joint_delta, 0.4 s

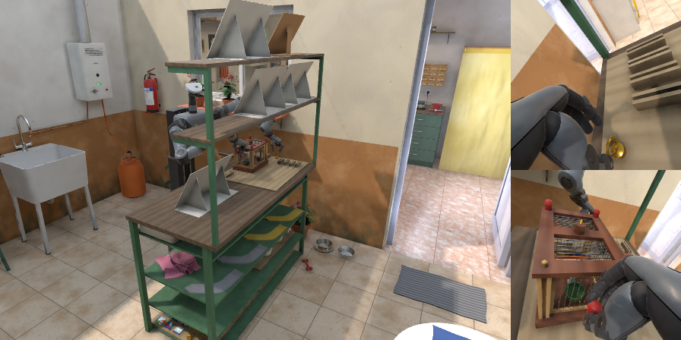R joints 43 45 -31 120 84 -79 14, 478 -11 1092, -29 17 -94, 51 86 0, 13, tips 17 33 122, 25 63 124, 6 62 124, -14 42 57. L joints 90 98 -111 97 -110 42 -118, 553 456 987, -1 0 -100, -86 -51 1, 40, tips 17 -18 124, 26 -75 124, 6 -75 124, -13 -41 66. Torso joints 711. Base. Camera 1816 -1952 1857, -49 80 -36, 85 52 0

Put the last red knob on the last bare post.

R587446496499592435475487t501510497i499493498m500495498r500500500 L499499500500495497504500t500500500i500501500r500500500 B500500500
